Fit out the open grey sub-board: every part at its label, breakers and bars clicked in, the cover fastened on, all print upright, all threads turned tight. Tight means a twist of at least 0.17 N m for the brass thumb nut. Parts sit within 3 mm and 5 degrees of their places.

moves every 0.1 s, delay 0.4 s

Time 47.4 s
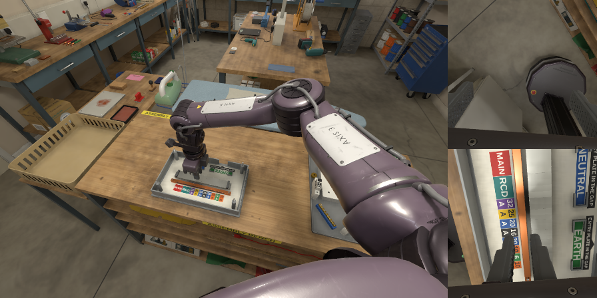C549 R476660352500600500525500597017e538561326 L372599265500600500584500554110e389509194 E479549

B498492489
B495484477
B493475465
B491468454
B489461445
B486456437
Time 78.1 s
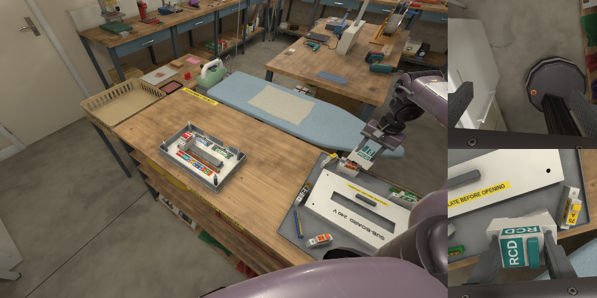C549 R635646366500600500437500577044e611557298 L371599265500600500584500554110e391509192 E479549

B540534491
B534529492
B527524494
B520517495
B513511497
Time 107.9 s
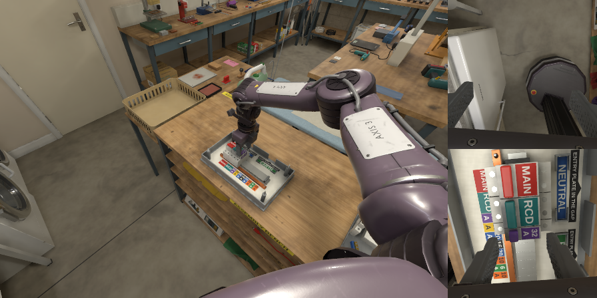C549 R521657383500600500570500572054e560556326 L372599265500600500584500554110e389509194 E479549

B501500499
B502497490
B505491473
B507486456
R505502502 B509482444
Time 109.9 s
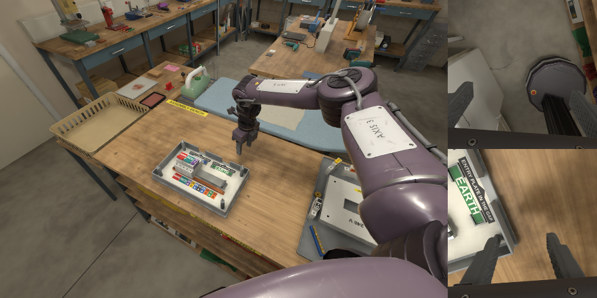C549 R522658382500600499570500572054e560556326 L372599265500600500584500554110e389509193 E479549

R527482498500502500500
R545484497500503500500
R559490495500503500500
R564495494500503501500
R563498494500503501500
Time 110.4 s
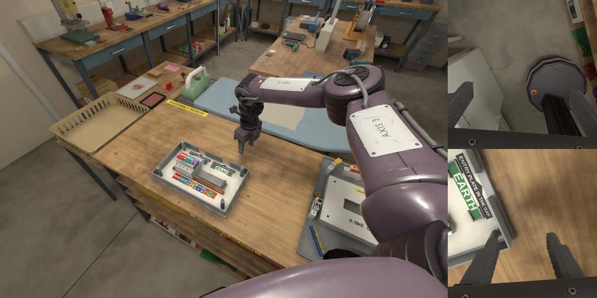C549 R526654382500600500570500571054e563555326 L372599265500600500584500554110e390509193 E479549

R563500495500502500500
R562500496500502500500
R562500495500503500500
R563499495500503499500
R564499495500503499500
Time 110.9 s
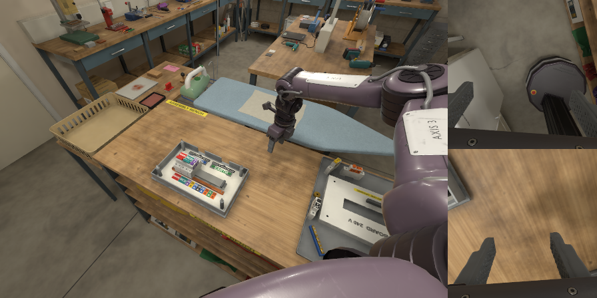C549 R557651380499600500574500567062e584551319 L371599265500600500584500554110e388509194 E479549

R563500495500503500500
R562501495500503500500
R560502495e503512497
R551505496500502500500
R540509496500503500500
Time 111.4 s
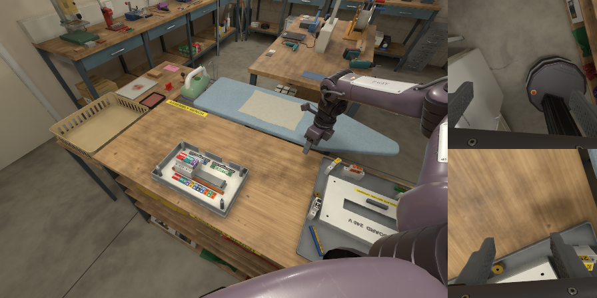C549 R592651378500600500578500563062e598551310 L371599265500600500584500554110e389509194 E479549

R525511498501503499500
R513511498501503499500
R505506498
hold
hold
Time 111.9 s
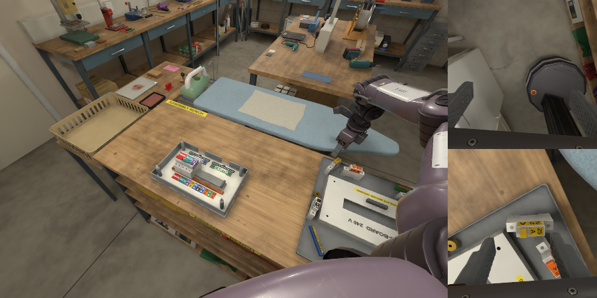C549 R620655376499600500581501559062e599557309 L371599265500600500584500554110e388509194 E479549

hold
hold
R499499498
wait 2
R501512495
R502526493
R502530494
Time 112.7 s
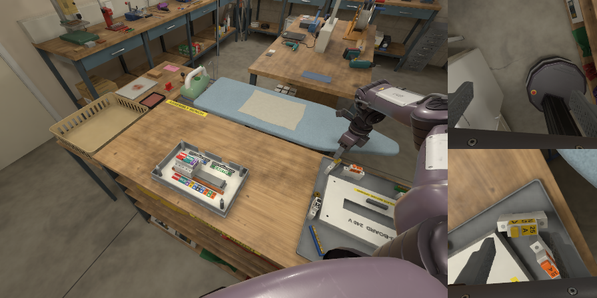C549 R622657376500600500582500557062e598559310 L371599265500600500584500554110e388509194 E479549

R500526497
R499519498500501500500
R499512498
R500505498
hold
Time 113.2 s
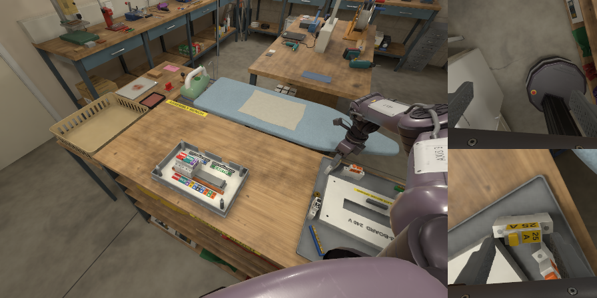C549 R623668374500600500582500557062e597564310 L371599265500600500584500554110e388509194 E479549

hold
R499499498500499500460
R499499499500500500460
R499499499500500500460
hold
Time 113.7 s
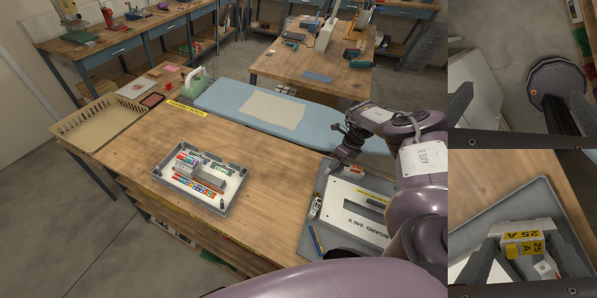C549 R623673374500600500582500557062e594569312 L371599265500600500584500554110e388509194 E479549

hold
R500498498500500500460
R500498498500500500490
R499498498500500500490
R499498498500500500490
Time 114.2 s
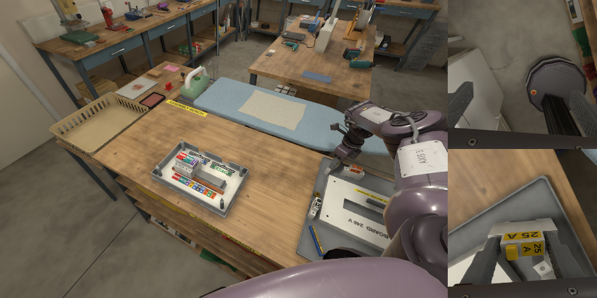C549 R623673374500600500582500557046e593569312 L371599265500600500584500554110e388509194 E479549

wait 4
R500479498
R500459498
R499445498
R495441497500499500500
R480449496500497500500
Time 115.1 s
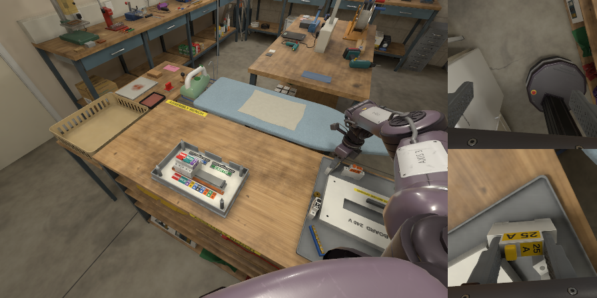C549 R623673374500600499582501557044e593569312 L371599265500600500584500554110e388509194 E479549

R464461496500496500500
R448475496500495500500
R437487495500494500500
R433494495499495500500
R432497495500495500500e489494511
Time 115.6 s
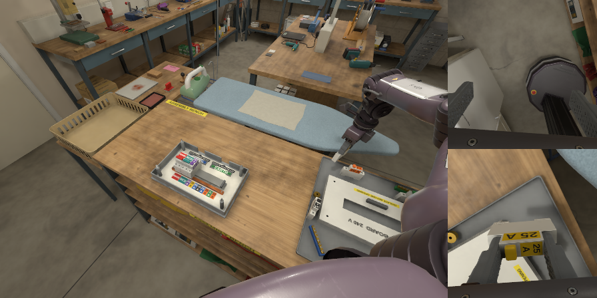C549 R619647374500600500581500559044e604553305 L371599265500600500584500554110e388509194 E479549

R432499494500494500500
R432499494500494501500
R433499494500495501500
R433499495500495500500
R433499495500495500500
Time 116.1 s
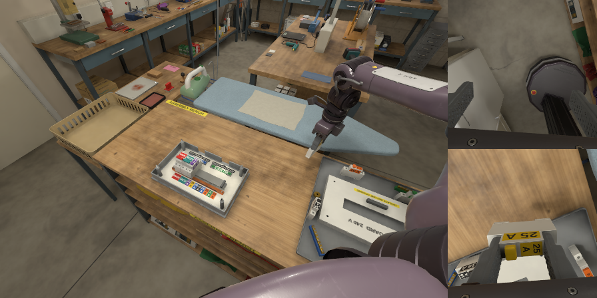C549 R586640373501600500575500567044e604550304 L371599265500600500584500554110e388509194 E479549

R433499495500495501500e462496523
R434499495500495501500e457491522
R434498495500494500500e453491520
R434498495500494500500e448495518
R434499495500495500500e446502515
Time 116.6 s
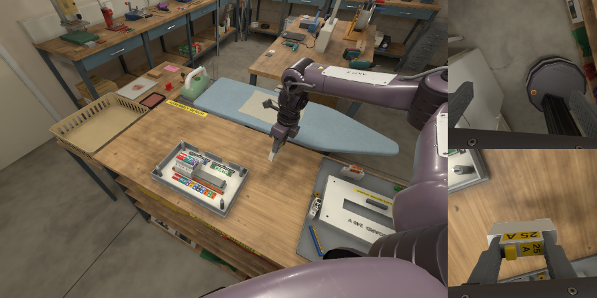C549 R548640370501600500567500574044e592549315 L371599265500600500584500554110e388509194 E479549

R434499495501495501500e444505511
R435500495501495501500e442504506
R437502496500495501500
R441506495500494500500
R455514496501495500500
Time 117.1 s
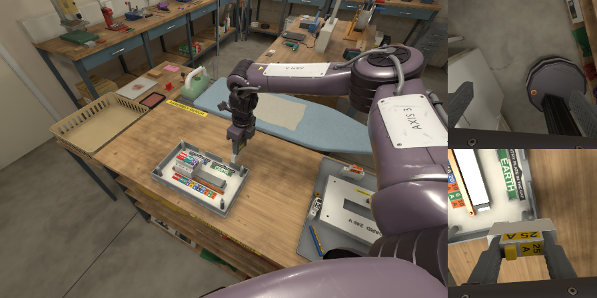C549 R511640368500600499559500581044e566546325 L372599265500600500584500554110e389509194 E479549

R473523497501496501500
R489534499500497501500
R500539500
R503532499
R502521499
